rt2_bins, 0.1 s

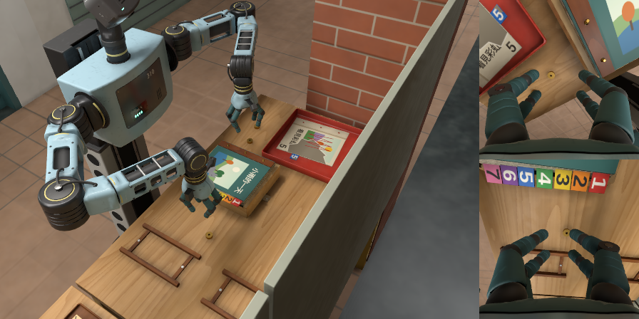R 406 -153 116, -1 5 -100, 100 6 -1, 30, tips 19 -23 131, 19 23 131, -19 23 131, -19 -23 131. L 339 215 122, 5 -4 -100, -60 -80 1, 57, tips 18 36 131, 19 -37 131, -19 -38 131, -19 37 131. Base. Camera 901 -709 1048, -38 59 -71, 86 50 -5

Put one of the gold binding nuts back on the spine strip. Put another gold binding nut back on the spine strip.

0 131 124 119 126 128 130 185 128 128 128 128 128 128 128 128 128 128 128 128 127 132 122 128 130 170 174 128 125 128 128 131 128 128 131 128 128 125 128 128 128 128
